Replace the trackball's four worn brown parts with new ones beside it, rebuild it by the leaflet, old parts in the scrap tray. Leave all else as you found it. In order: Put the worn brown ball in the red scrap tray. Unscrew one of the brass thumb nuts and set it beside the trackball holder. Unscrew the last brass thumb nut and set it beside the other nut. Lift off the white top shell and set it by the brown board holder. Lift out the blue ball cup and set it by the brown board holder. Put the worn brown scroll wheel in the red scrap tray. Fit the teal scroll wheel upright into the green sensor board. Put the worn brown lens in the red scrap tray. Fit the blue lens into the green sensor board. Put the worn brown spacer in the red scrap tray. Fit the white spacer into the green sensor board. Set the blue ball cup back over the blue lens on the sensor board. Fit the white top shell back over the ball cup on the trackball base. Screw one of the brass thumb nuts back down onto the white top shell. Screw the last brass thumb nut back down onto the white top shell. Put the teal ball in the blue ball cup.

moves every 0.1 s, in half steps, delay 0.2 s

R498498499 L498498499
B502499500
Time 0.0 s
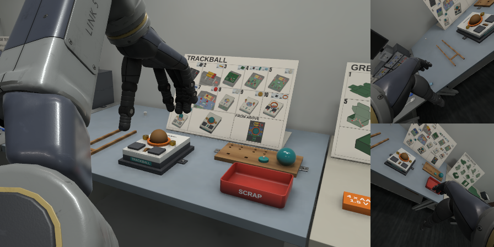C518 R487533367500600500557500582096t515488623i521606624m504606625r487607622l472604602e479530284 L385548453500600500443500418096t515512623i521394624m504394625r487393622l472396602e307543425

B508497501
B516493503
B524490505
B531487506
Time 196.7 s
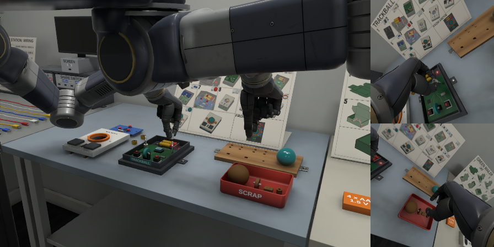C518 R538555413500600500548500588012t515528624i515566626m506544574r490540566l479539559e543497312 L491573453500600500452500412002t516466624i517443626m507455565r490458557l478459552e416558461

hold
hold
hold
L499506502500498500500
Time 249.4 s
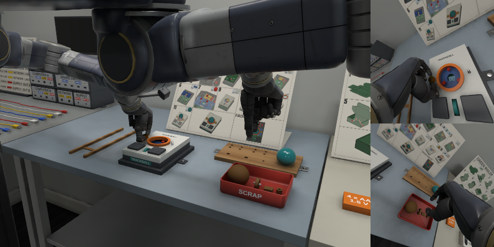C518 R538555413500600500548500588012t515528624i515566626m506544574r490540566l479539559e543497312 L470583465500600500482500402012t517472606i517434608m507457570r490459561l479461556e400524482

L501488498t500501500i501505500
L498494499500504500500t500502499i500503499
L498498499500522500500t500499497i500505497m500500497r500500498l500500498
L498498499500548500500t500495497i500505496r500500497e452472506
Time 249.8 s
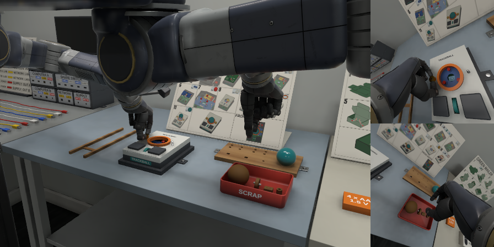C518 R538555413500600500548500588012t515528624i515566626m506544574r490540566l479539559e543497312 L470582465500600500481500402007t518470607i518439609m507456574r490460566l479461559e400524482

L500498500500578500500i501504497m500500497l501500497
L499498502501598498500t500494498i501507497m500500497r500500497e394450499
L500498500501604498500m500500497r500500497l501499498
L500498500500602500500m500500497l500500498e428424489
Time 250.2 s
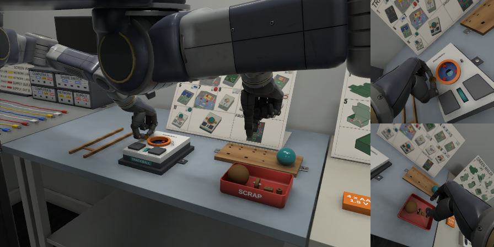C518 R538555413500600500548500588012t515528624i515566626m506544574r490540566l479539559e543496312 L470582465499600500441500419005t518468606i518440608m507456571r490460563l479461557e391519483

L500498500498582499500m500500497r500500497l500500498
L500498500499558498500
L501498498499544498500m500500497r500499497l500499498e508434494
L499498498498540499500
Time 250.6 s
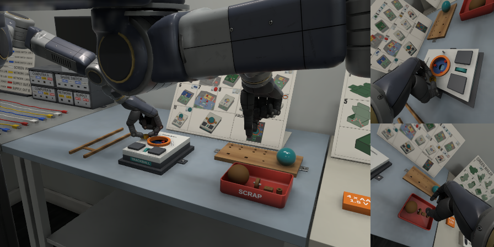C518 R538555413500600500548500588012t515528624i515566626m506544574r490540566l479539559e543496312 L471582465499600500404499473005t518468606i518440608m507456567r490460560l479460554e376504481

L500498500500540500500m500500497l500499498e525450495
L500498500501542498500e504490499
L500498500501544498500m500499498r500499499l500499499
L501498498501548498500
